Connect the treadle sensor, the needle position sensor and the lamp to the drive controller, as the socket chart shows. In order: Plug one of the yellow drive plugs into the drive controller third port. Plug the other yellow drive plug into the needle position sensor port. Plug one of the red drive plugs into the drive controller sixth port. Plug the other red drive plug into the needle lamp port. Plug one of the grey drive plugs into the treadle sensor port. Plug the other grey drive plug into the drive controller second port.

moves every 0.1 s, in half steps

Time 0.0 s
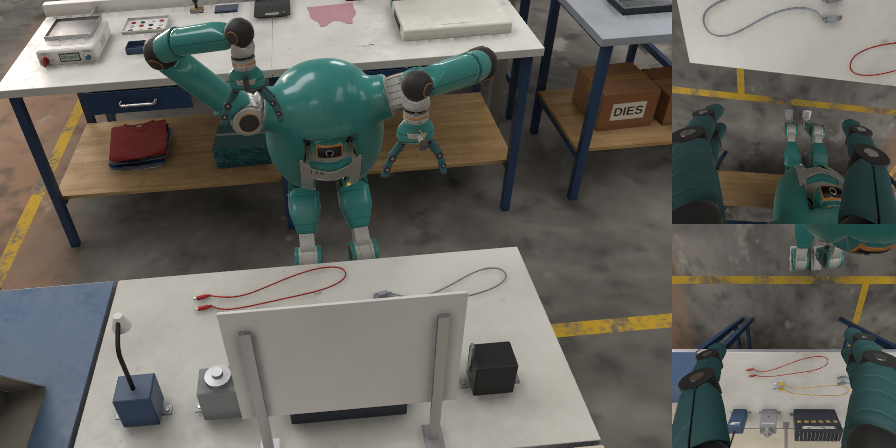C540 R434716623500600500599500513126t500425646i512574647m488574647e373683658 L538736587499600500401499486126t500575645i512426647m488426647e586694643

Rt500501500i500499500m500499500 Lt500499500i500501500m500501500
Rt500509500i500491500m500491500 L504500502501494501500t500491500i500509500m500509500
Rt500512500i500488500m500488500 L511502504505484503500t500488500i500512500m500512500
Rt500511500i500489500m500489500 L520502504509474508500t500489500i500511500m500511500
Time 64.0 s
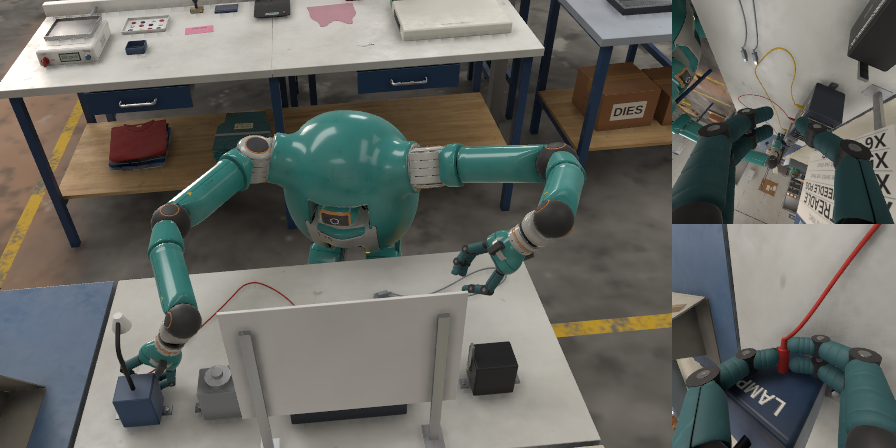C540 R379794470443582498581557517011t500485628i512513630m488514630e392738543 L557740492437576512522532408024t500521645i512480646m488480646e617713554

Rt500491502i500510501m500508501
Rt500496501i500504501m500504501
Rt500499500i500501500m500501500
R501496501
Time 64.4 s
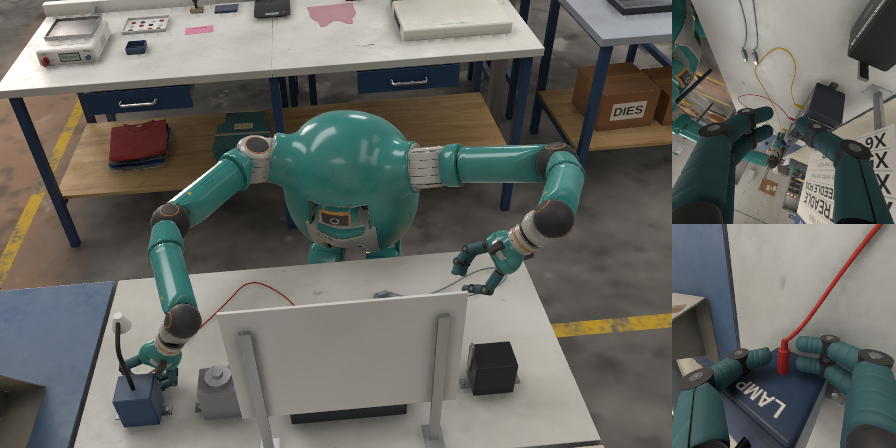C540 R379794471443582498581557517023t500479629i512519631m488519631e392739543 L557740492437576512522532408024t500521645i512480646m488480646e617713554

R508486509t500501500
R516474518
R521462535
R520454552
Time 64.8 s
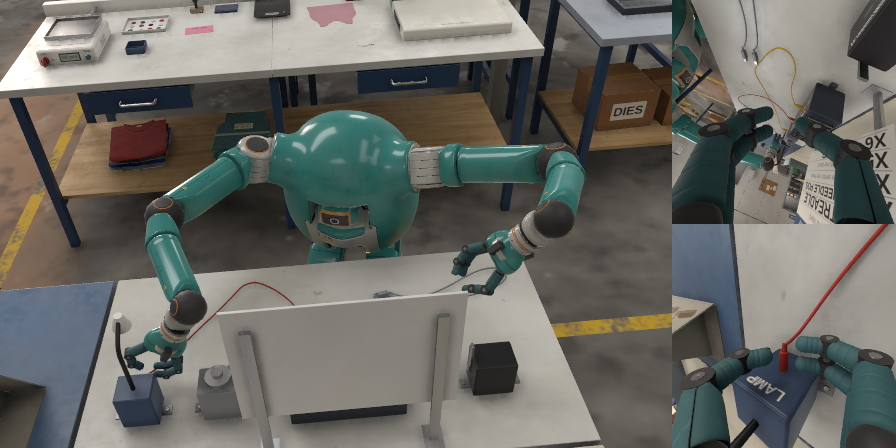C540 R382787476443582498581557517022t500480630i512519631m488519631e388736546 L557740492436576512521532408024t500521645i512480646m488480646e617713554

R515456559
R509464556
R507474544e476476524
R505480530e485472519
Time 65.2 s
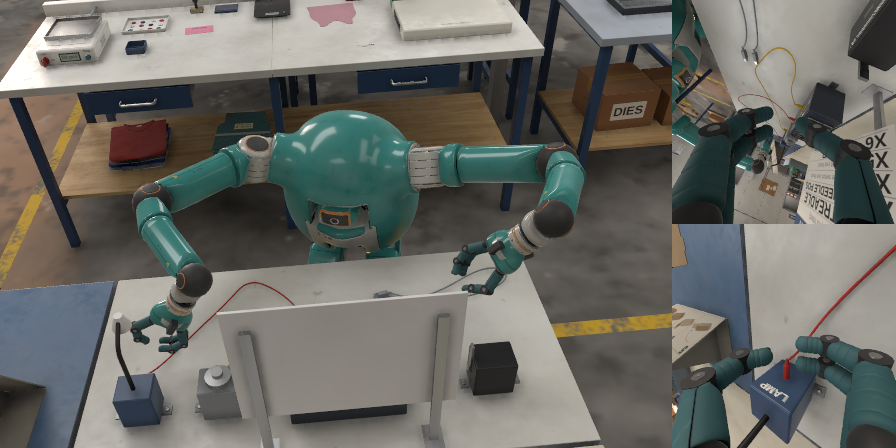C540 R384780487443582498581557517022t500480630i512519631m488519631e381730553 L557740492436576512522532408024t500521645i512480646m488480646e617713554

R503490516
hold
hold
hold
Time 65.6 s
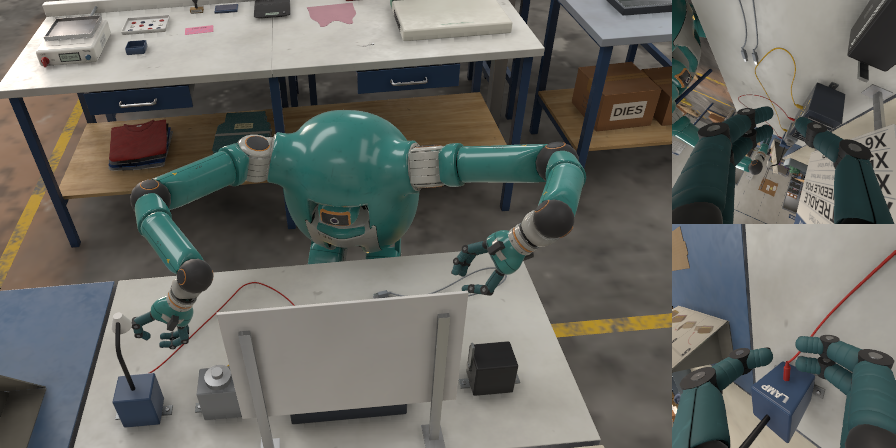C540 R384780488443582498581557517022t500480630i512519631m488519631e380728554 L557740492437576512522532408024t500521645i512480646m488480646e617713554

R500498500
Rt500494506i500506506m500506506
Rt500479515i500523515m500523515
Rt500461517i500542517m500542517
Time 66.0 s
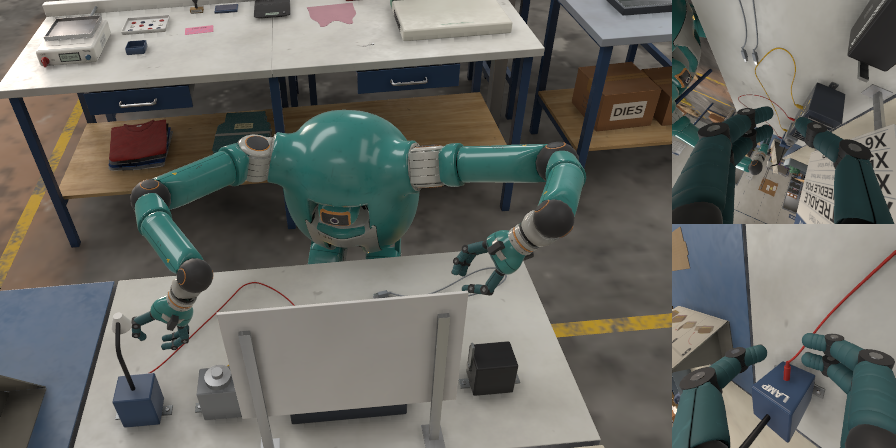C540 R384779488443582498581557517048t500468641i512533642m488532642e380728554 L557740492437576512522532408024t500521645i512480646m488480646e617713554

Rt500456510i500547509m500547509
Rt500468502
Rt500480498i500516498m500517498
Rt500491498m500506499
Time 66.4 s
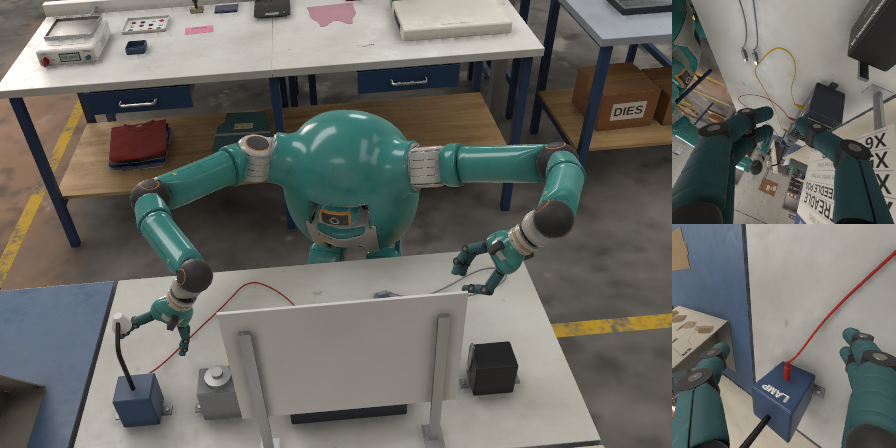C540 R384779488443582498581557517126t500426646i512574647m488574647e380728554 L557740492437576512522532408024t500521645i512480646m488480646e617713554

hold
R501500501500502500500t500504500i500496500m500496500
R508500509502512496500t500512500i500488500m500488500e503494497
R514500519501526492500e507482496 Le499498499
R521500532498544486500t500510499i500490499m500490499e508470501
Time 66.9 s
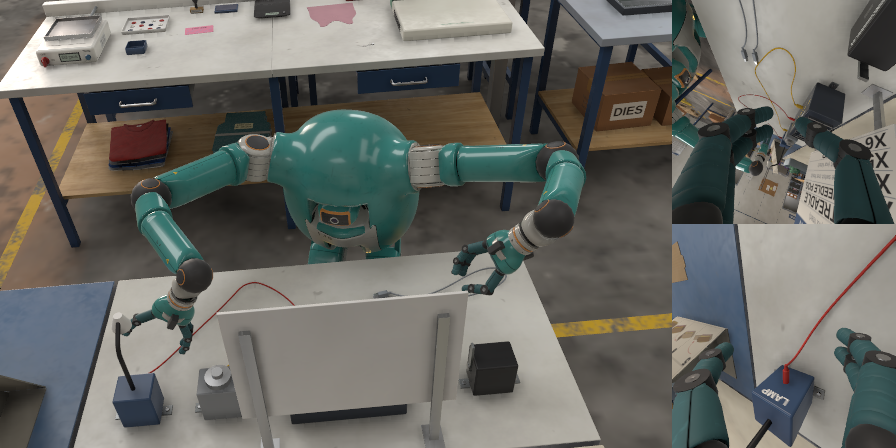C540 R386779490446584504584554509111t500436646i512563647m488564647e381726553 L557740492437576512521532408024t500521645i512480646m488480646e617713554

R528500544497558479500t500507499i500490499m500490499e504464507
R532496549494564476500t500505500i500489500m500489500e496466514
R534498553493568477500t500505500i500488500m500488500e485480522
R533498556490570480500t500506500i500487500m500488500e471490534
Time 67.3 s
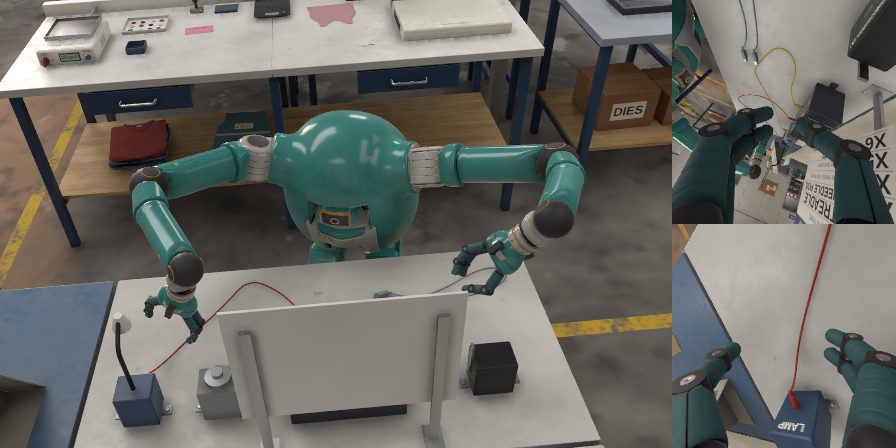C540 R393779501466592521585539466092t500443646i512551647m488552647e380720556 L557740492437576512522532408024t500521645i512480646m488480646e617713554

R532498554486568481500t500507500i500488500m500488500e462496542
R532498554484570482500t500508500i500488500m500488500e457498551
R532500554483568483500t500509500i500488500m500488500e458496556
R531502550484562488500t500509500i500488500m500488500e461496559
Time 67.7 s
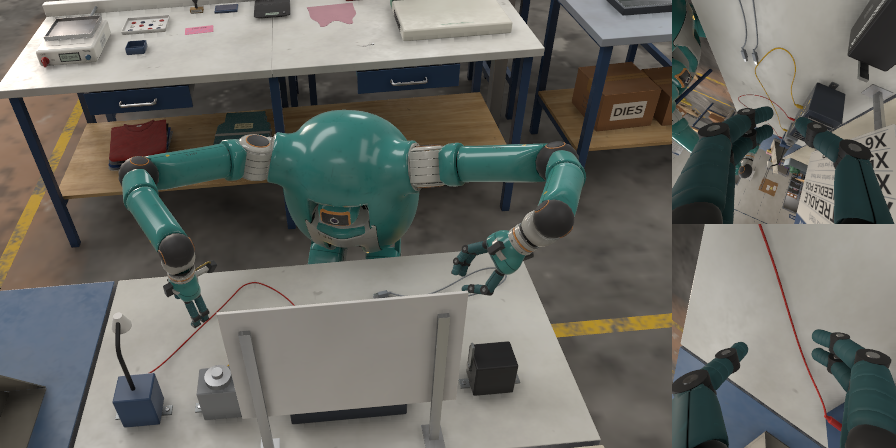C540 R400779512487597521564525427071t500450646i512539647m488539647e371719567 L557740492436576512521532408024t500521645i512480646m488480646e617713554

R526498544485554492500t500509500i500488500m500488500
R519498534488542495500t500509500i500488500m500488500
R514500522492528497500t500511500i500488500m500488500
R508502512496514498500t500512500i500495500m500495500
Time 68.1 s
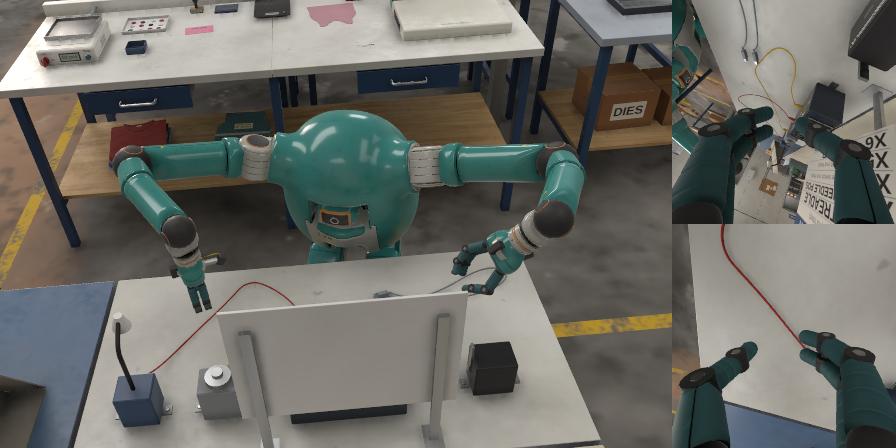C540 R406779521499599512533512406043t500463646i512523647m488524647e365718576 L557740492436576512522532408024t500521645i512480646m488480646e617713554

R503500503499506499500t500512500i500495500m500495500
R500500500t500513500m500497500
Rt500503499i500496499m500496499
Rt500511496i500490497m500489497
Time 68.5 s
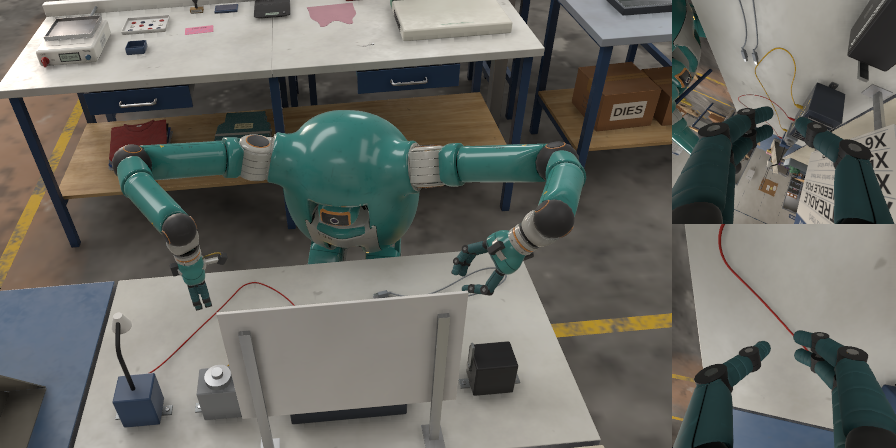C540 R406779521500599511530511405025t500477646i512518647m488519647e365718577 L557740492437576512522532408024t500521645i512480646m488480646e617713554

Rt500503500i500499500m500499500
Rt500511497i500494498m500494498 B499501503
Rt500499502i500505502m500505502 B497503511
Rt500499501i500504501m500504501 B495507523
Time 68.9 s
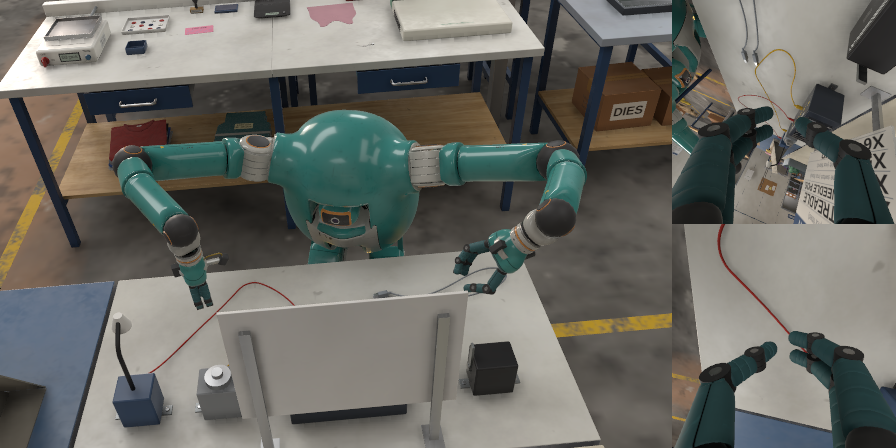C540 R408779520500599512532511406012t500484644i512513645m488514645e366718576 L559740493437576511523532408024t500521645i512480646m488480646e618713556

B493511536
B490514548
B487517557
B486519564
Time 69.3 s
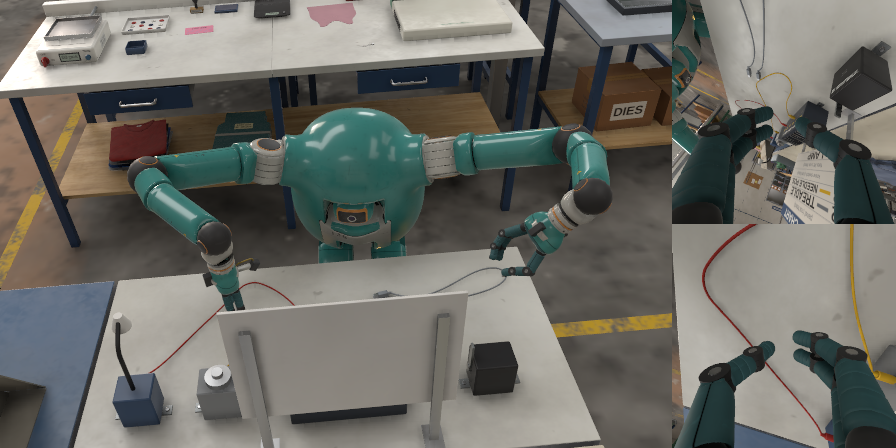C540 R430779512498599512544511411020t500481645i512518646m488518646e381718562 L583740506436576502535532412024t500521645i512480646m488480646e633713577

B484521570
B483522574
B483522577
B483522577
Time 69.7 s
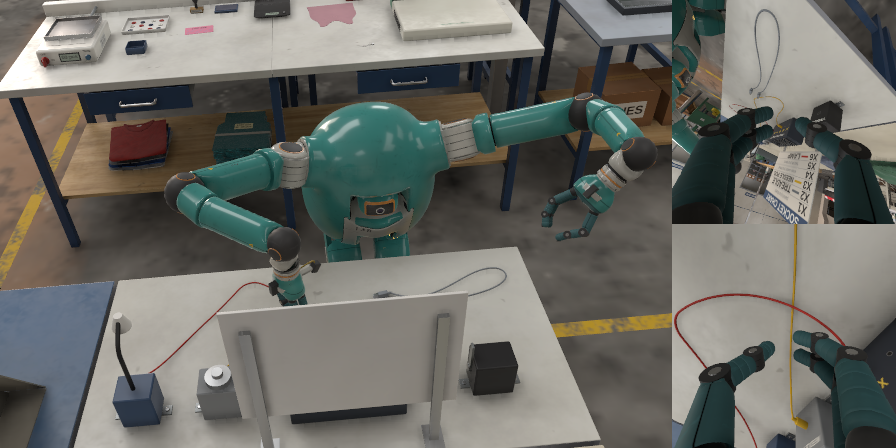C540 R467779506495599511563511423020t500481645i512518646m488518647e408718543 L618740534436576488554532422024t500521645i512480646m488480646e650713614

B484521574
B485520569
B486518562
B488516554
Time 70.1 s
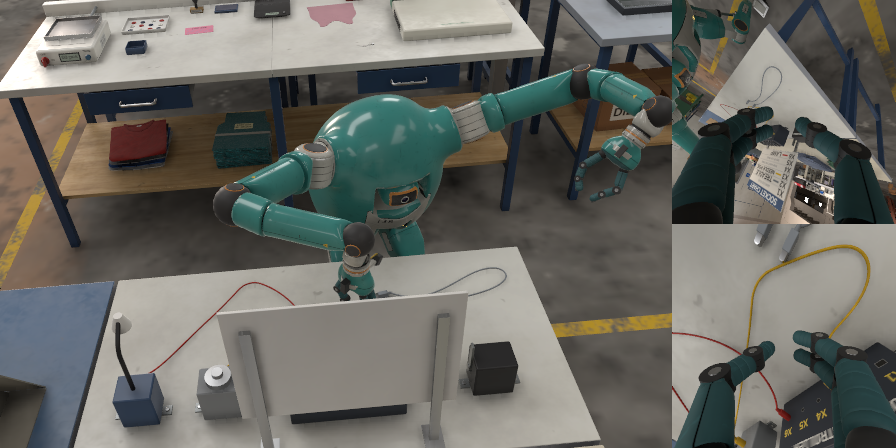C540 R502779508493599509578511438020t500481645i512518646m488518647e437718532 L644740568440576475569532435024t500521645i512480646m488480646e659713653

B490513544
B493510533
B496506521
B498502509
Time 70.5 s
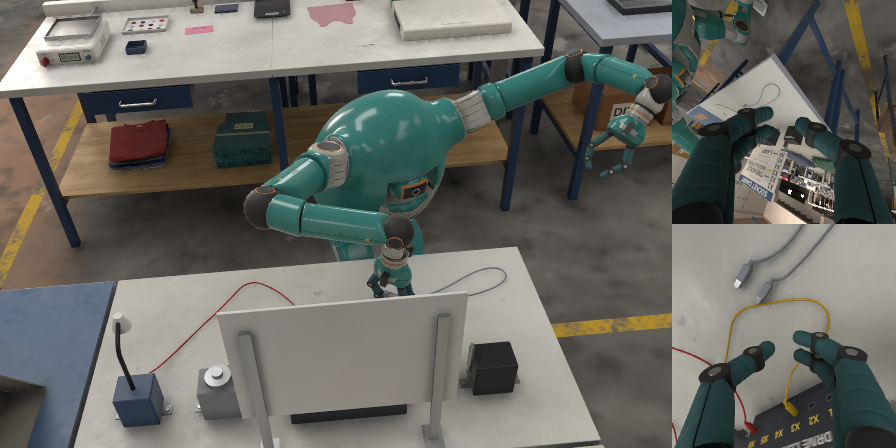C540 R520779512492599508584511447020t500481645i512518646m488518647e452718528 L655740586443576468576532443024t500521645i512480646m488480646e660713672

hold
hold
hold
hold
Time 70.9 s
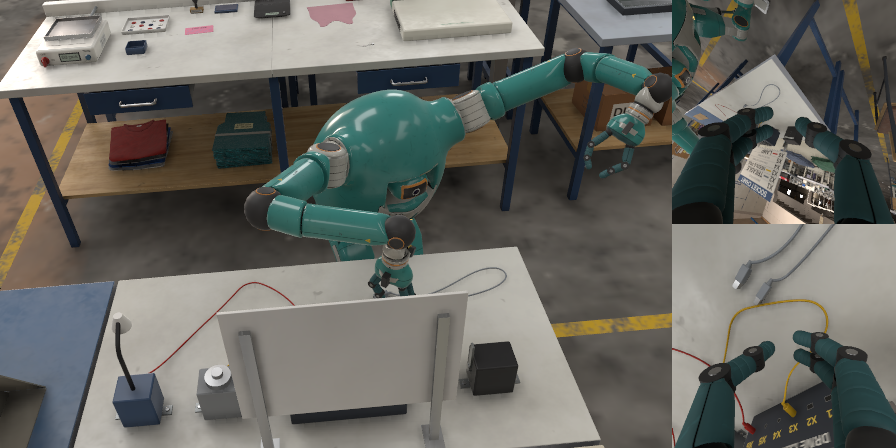C540 R520779512492599509584511447020t500481645i512518646m488518647e452718528 L654740586444576468576532443024t500521645i512480646m488480646e660713672

hold
hold
R500502503500514500500
R502506506499530499500
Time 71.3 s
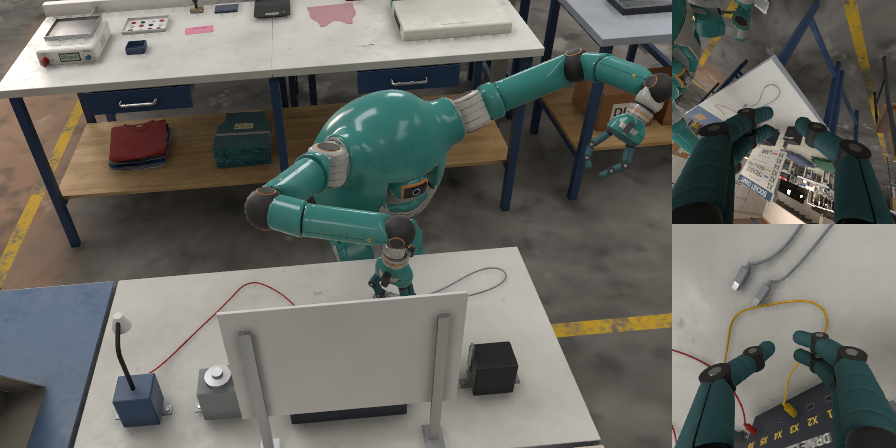C540 R520779512493599509582511444020t500481645i512518646m488518647e452718528 L654740587444576468576532443024t500521645i512480646m488480646e660713673

R504510510497546497500
R503512513496560498500
R505514514496568498500
R506516513496572498500
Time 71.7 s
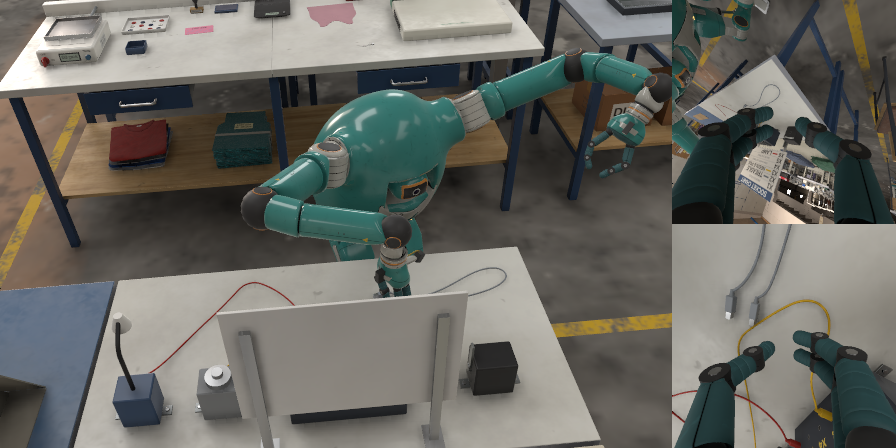C540 R521782515498600508551508415020t500481645i512518646m488518647e450719529 L654740587444576468576532443024t500521645i512480646m488480646e660713673

R505516514494574500500e490494506
R505514514496574501500
R506514516496574501500
R506516516496572501500
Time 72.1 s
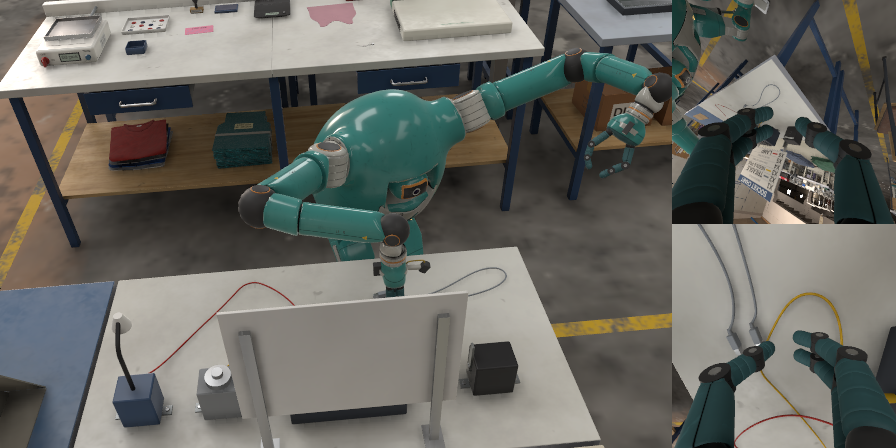C540 R522785518501600504498504400020t500481645i512518646m488518647e449718530 L654740587444576468576532443024t500521645i512480646m488480646e660713673

R505514514496566501500
R505510512496558501500
R505508509499542501500
R502506506499528501500
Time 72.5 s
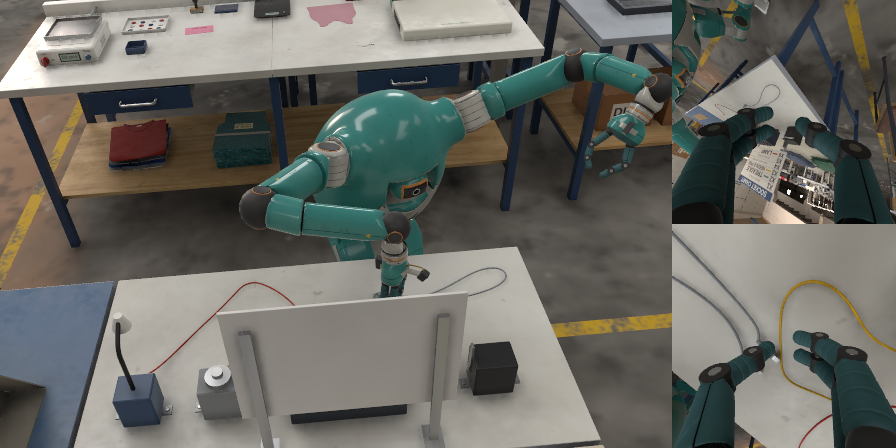C540 R523788521501600500457500410020t500481645i512518646m488518647e449719530 L654740587444576468576532443024t500521645i512480646m488480646e660713673

R500504503500516500500
R501500501500506500500
R500500500
hold
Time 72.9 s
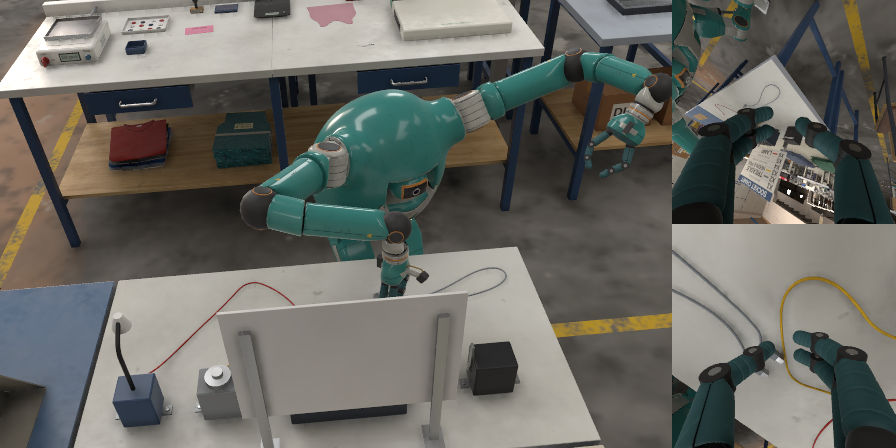C540 R523788521500600500451500413020t500481645i512518646m488518647e450719530 L654740587444576468576532443024t500521645i512480646m488480646e660713673

hold
hold
R500510500e503496500
R501522501
R503530503
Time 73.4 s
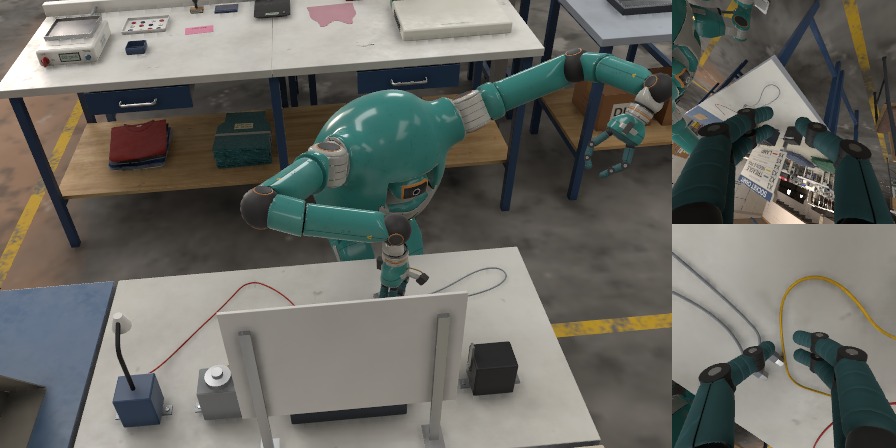C540 R523791521500600500451500413020t500481645i512518646m488518647e450719529 L654740587444576468576532443024t500521645i512480646m488480646e660713673

R501538501501500501500
R500536500
R500528500
R500518500
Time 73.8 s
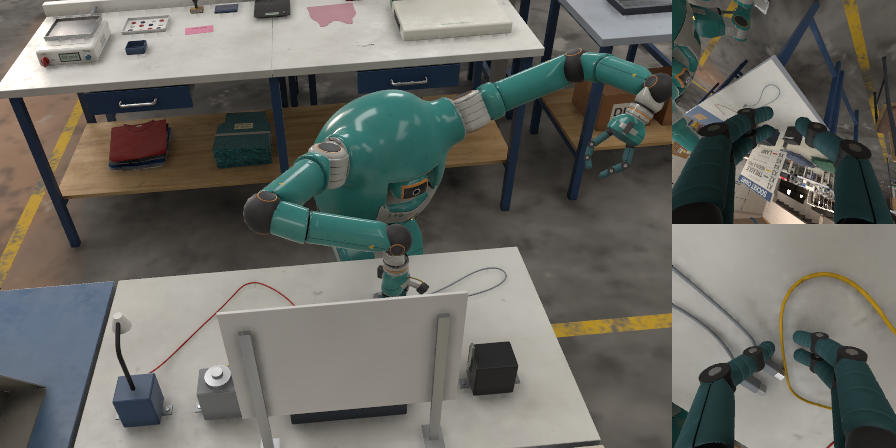C540 R524798521500600500451500413020t500481645i512518646m488518647e451721528 L654740587444576468576532443024t500521645i512480646m488480646e660713673

R500514500
hold
hold
Rt500503500i500497500m500497500
Rt500504500i500496500m500496500
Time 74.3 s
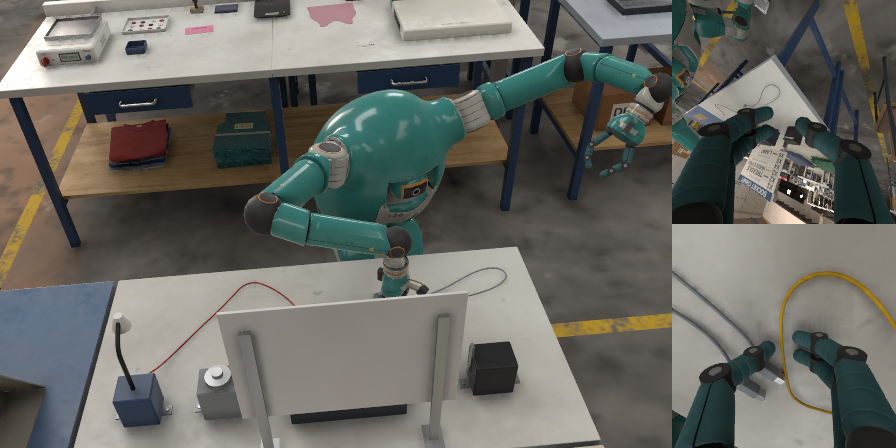C540 R524799521500600500451500413017t500482645i512517646m488517646e451722528 L654740587444576468576532443024t500521645i512480646m488480646e660713673

hold
Rt500504500i500496500m500496500
Rt500504500i500496500m500496500
Rt500504500i500496500
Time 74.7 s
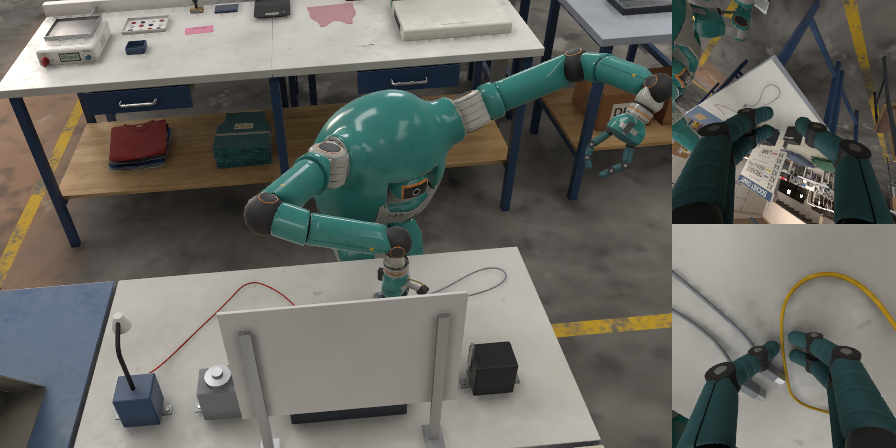C540 R524799522500600500451500413008t500487645i512512646m488512646e451722528 L654740587444576468576532443024t500521645i512480646m488480646e660713673

Rt500504500i500496500m500496500
Rt500504500i500496500m500496500
Rt500504500i500496500
Rt500504500i500496500m500496500
